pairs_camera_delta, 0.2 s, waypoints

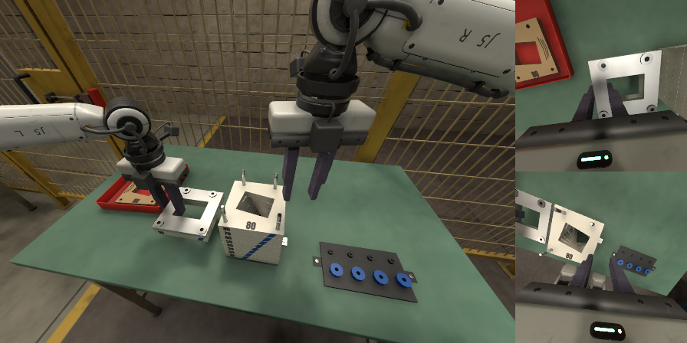R 81 40 331, 0 75 66, 100 -3 4, 40. L -229 103 470, -1 76 66, 99 12 -12, 30. Base. Head 1 41. Camera 473, 0 -76 -65

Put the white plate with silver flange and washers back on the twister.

R: position x=+41 y=+41 z=+3 rotation rx=-0.3 ry=-6.8 rz=-5.9 | L: position x=+6 y=-26 z=-23 rotation rx=+0.0 ry=+0.2 rz=-0.4 grip=-15 | base forward=+0 left=+0 turn_left=+0.0
